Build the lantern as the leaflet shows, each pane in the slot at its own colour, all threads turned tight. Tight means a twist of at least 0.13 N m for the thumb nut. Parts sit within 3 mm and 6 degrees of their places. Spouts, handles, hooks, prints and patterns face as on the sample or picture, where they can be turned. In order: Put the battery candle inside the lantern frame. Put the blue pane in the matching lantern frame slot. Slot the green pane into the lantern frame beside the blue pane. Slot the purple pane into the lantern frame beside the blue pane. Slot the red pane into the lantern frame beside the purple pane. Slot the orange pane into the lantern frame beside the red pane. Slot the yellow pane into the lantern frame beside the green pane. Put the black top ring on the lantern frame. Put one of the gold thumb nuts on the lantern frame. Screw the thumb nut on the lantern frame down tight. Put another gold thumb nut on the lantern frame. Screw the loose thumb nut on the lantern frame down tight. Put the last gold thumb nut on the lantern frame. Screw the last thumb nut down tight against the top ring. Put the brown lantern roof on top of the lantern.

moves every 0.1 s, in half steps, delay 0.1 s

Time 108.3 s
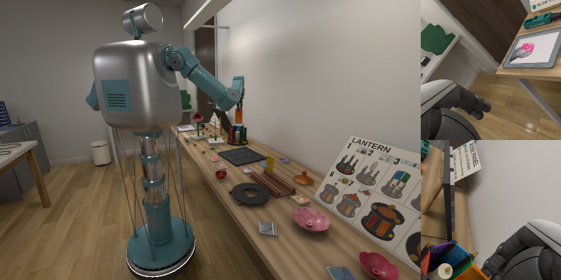C517 R548550599501600502530498596000t516540624i520553625m504553625e520522509 L360558655500600500483500401096t515512623i521394624m504394625e309527578

R496540515
R498522502
R498506500
hold
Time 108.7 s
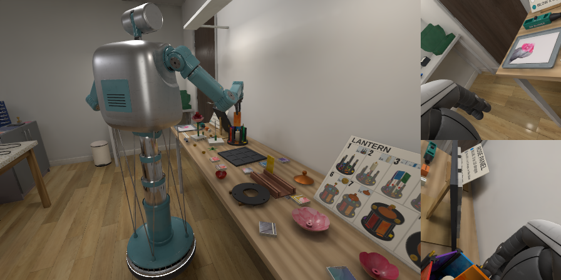C517 R546557605501600503526497597000t516540624i520553625m504553625e518523514 L360558655500600500483500401096t515512623i521394624m504394625e309527578

hold
R500508500500498500500
R500516498502496500500
R500522498504494501500
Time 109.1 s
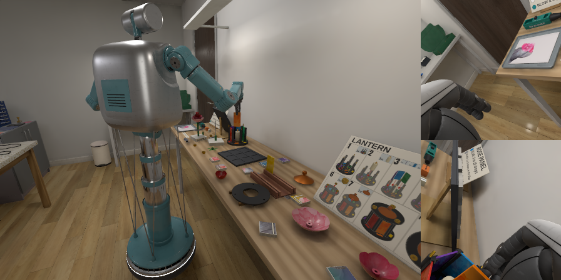C517 R546557606501600503526497597000t516540624i520553625m504553625e518524514 L360558655500600500483500401096t515512623i521394624m504394625e309527578

R500520498
hold
R500502500500498500500
Rt501515494i500491497m500495498
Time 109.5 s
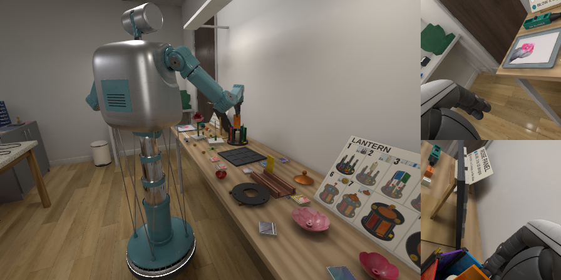C517 R546561605500600505523495597000t516540624i520553625m504553625e517525513 L360558655500600500483500401096t515512623i521394624m504394625e309527578

hold
hold
R500500500
R500502500
